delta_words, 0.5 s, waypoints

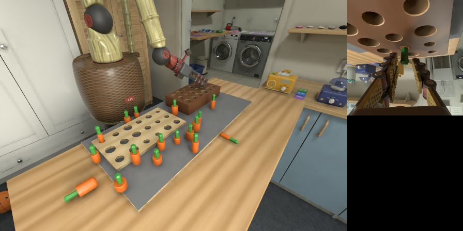R 148 314 823, 74 57 37, -46 2 89, 27. Camera 419, -1 55 83, 100 2 0

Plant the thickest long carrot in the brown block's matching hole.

R left 1 up 15 near 1 ccw 1 open 2
